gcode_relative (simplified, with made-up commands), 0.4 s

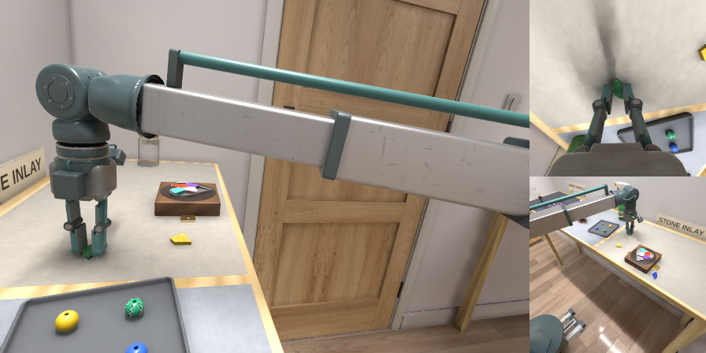R 803 -472 972, 0 0 -100, -92 39 0, 17. Base. Camera 751 -7 1227, -44 -85 -28, -90 43 12

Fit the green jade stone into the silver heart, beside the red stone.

G91 G1 X-1.7 Y-1.6 Z8.1 A0.0 B0.0 C-0.5 S11.4
